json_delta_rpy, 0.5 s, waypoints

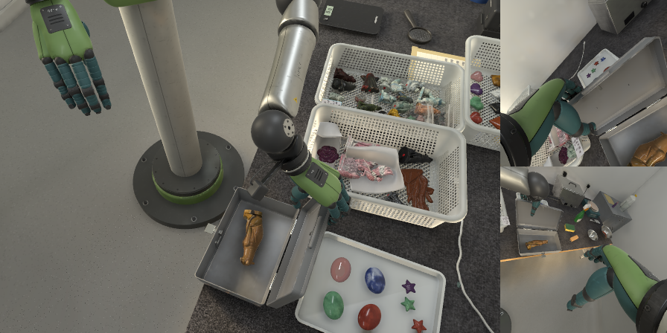R 486 -140 427, 0 0 -100, 100 10 0, 96, tips 15 -12 123, 21 106 124, 4 106 125, -13 107 122, -28 104 102. L 745 191 193, -3 4 -100, -72 -70 -1, 60, tips 15 -10 124, 21 -84 125, 4 -84 125, -12 -84 122, -27 -86 109. Camera 1034 -49 896, -52 18 -84, 34 94 0

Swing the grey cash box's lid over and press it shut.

{"right": {"position": {"x": 0.1, "y": -0.1, "z": -0.1}}, "left": {"position": {"x": -49.3, "y": -56.7, "z": -4.1}, "rotation": {"roll": 9.9, "pitch": -10.8, "yaw": -0.9}, "thumb": {"thumb_x": 0.1, "thumb_y": 0.1, "thumb_z": 0.0}, "index": {"index_x": 0.0, "index_y": 0.3, "index_z": 0.0}, "middle": {"middle_x": 0.0, "middle_y": -0.2, "middle_z": 0.0}, "ring": {"ring_x": 0.1, "ring_y": 0.5, "ring_z": 0.0}, "little": {"little_x": 0.4, "little_y": 0.9, "little_z": 0.0}}}
